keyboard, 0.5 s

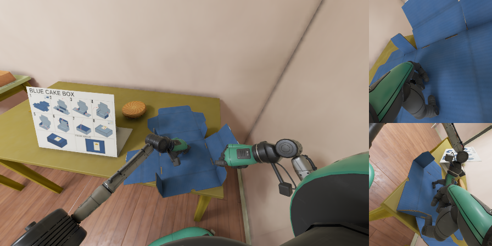R 174 484 253, -4 97 25, -99 -7 8, 14, tips 17 27 107, 17 67 108, 7 44 74, -10 41 66, -21 39 59. L -8 595 358, 0 100 0, -77 0 -64, 19, tips 15 -23 105, 17 -70 105, 6 -44 73, -10 -41 65, -21 -39 59. Base. Head -18 42. Camera 592, 1 70 71, 100 -2 0

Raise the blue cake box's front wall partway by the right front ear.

R> f17 x1 L> z3
